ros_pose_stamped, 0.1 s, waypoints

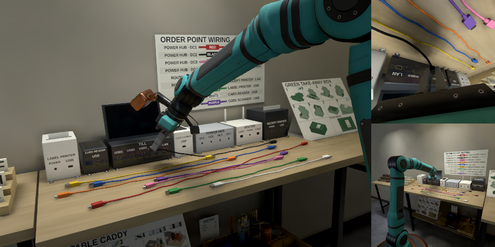R 804 207 80, 34 46 -82, -81 59 0, 12. Camera -97 413 330, 93 -32 -19, -34 -94 -5
pose: {position: {x: 0.8042, y: 0.2072, z: 0.0797}, orientation: {x: -0.430, y: 0.851, z: 0.136, w: 0.268}}
gripper: {position: 0.0116}

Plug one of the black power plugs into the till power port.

pose: {position: {x: 0.7995, y: 0.2043, z: 0.0804}, orientation: {x: -0.332, y: 0.894, z: 0.102, w: 0.285}}
gripper: {position: 0.0009}
